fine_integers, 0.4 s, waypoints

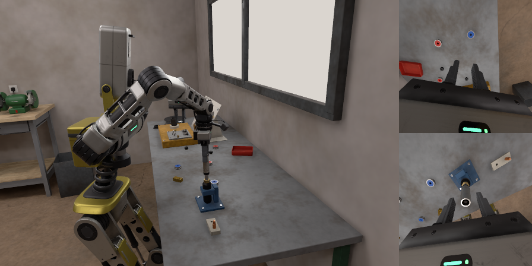R 392 39 225, 0 0 -100, 0 -100 0, 50. L 215 450 271, 0 0 -100, -99 17 0, 30. Base. Camera 504 -1006 662, -12 95 -30, 99 11 -5
39248,3897,22494,31385,-18,-36,4982,21502,45013,27087,20216,-24031,38,3003,0,0,0

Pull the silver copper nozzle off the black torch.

39256,3917,18172,31412,-14,-1,4982,21498,45018,27089,8703,-30168,32,3003,-3,1,3
